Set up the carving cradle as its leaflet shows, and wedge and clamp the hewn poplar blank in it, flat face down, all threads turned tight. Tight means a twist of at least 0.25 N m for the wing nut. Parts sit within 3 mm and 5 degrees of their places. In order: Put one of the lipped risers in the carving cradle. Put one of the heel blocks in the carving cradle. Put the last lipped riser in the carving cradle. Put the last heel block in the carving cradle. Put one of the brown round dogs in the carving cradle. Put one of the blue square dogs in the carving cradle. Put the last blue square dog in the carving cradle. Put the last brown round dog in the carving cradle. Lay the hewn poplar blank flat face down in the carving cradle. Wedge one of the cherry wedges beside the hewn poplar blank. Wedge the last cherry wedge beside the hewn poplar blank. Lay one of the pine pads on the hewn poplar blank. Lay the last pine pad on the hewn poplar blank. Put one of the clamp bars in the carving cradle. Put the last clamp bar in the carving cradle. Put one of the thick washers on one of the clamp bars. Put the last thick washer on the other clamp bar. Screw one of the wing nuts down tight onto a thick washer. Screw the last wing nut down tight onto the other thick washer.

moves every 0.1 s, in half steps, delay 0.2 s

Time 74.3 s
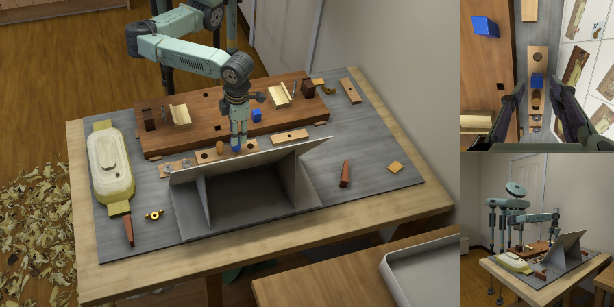C551 R505755469500600500530500405046e435711523

R500534500
R500532500
R500528500
R500516500
hold
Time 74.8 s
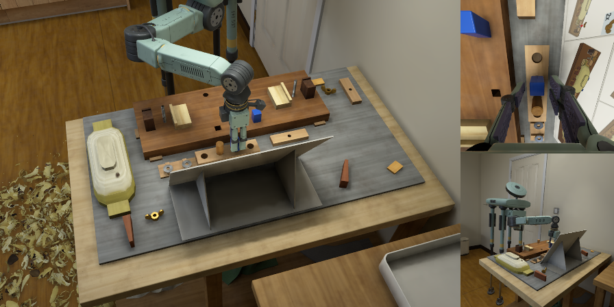C551 R505762469500600500526500404046e434714523

hold
R501500502500500500473
hold
hold
hold
hold
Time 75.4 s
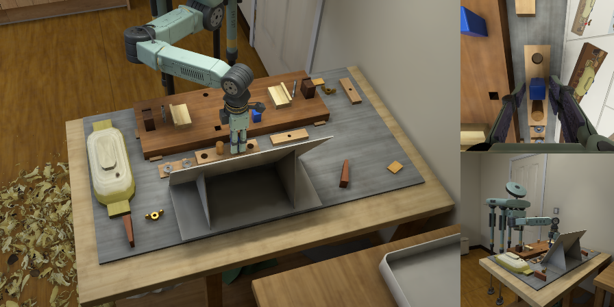C551 R505764469500600500526500404041e433715523

hold
hold
R502500499500500500491
hold
R500500500
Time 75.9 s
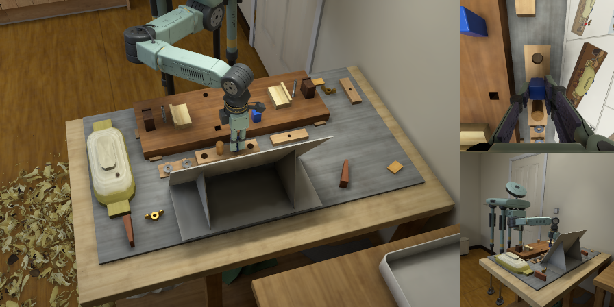C551 R505764469500600500526500404025e433715523

hold
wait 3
R500482500
R498462501
R494446507
R486442519
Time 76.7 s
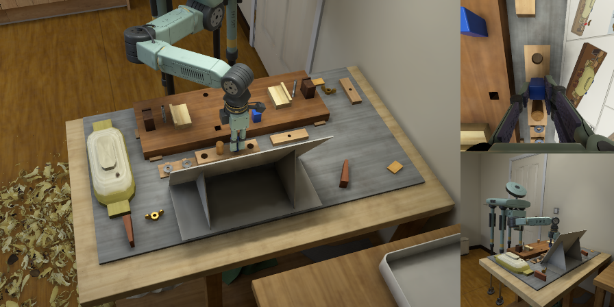C551 R505764469500600500526500404025e433715523

R470452543
R452466566
R443480576
R445490575
R461510556503498501500
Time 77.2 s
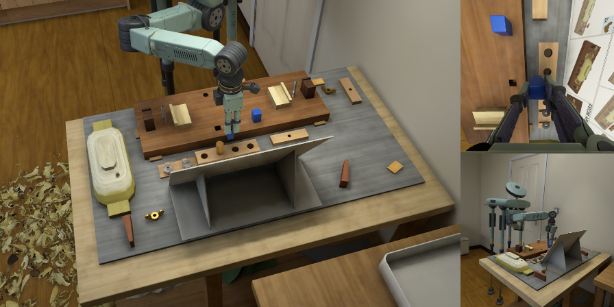C551 R499751477500600499526499404025e427709529

R474528537
R489528515
R495516504
hold
R500502500
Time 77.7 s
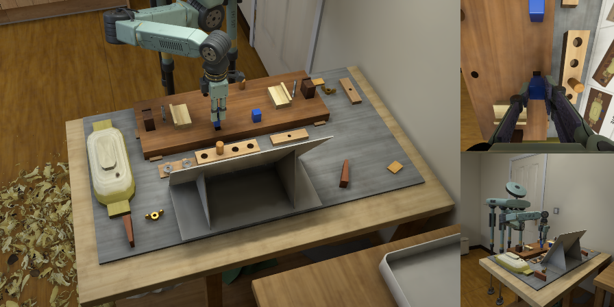C551 R490754490500600500527500404025e416710538

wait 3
R503502501
R505504502
R505508502
R505508502
R505508502
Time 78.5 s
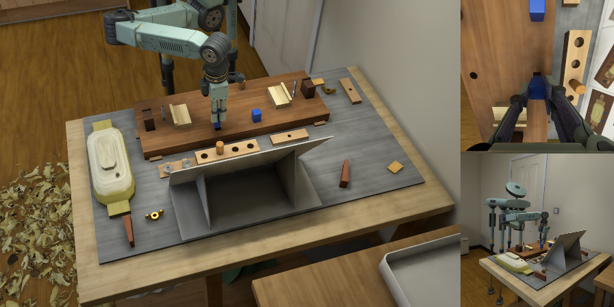C551 R491755490500600500527500404025e416711538

R503510501
R502510499
R500510500
R500510500
R500510500
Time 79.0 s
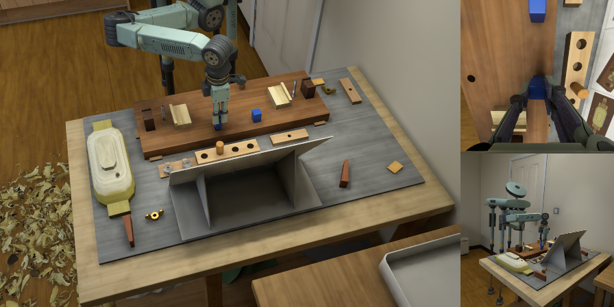C551 R492757490500600500527500404025e416712537

R501510502
R501510502
R500510500501500497500
R502510499
R502510499
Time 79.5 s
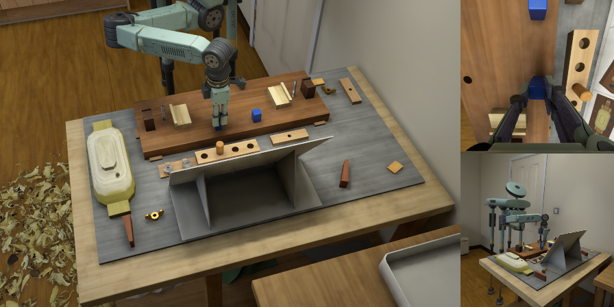C551 R492760490499600500527500404025e416713537

R503510501
R503512501
R503512501
R502510499
R503510501
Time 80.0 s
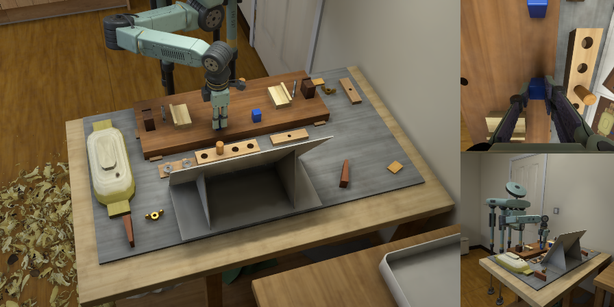C551 R492763490500600500527500404025e415714537

R503508501
hold
hold
R500500500500500500500
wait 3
R500500500500500500510
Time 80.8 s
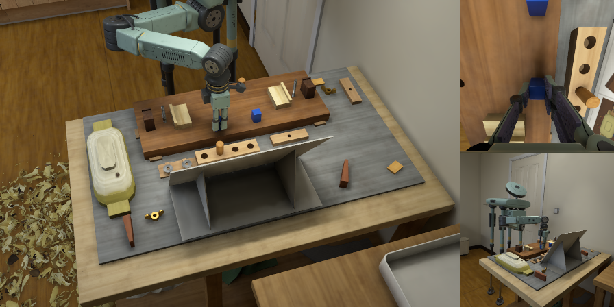C551 R492764490500600500527500404025e415715537

R500500500500500500509
hold
hold
R500494500
R503480501
R503464497500500500510
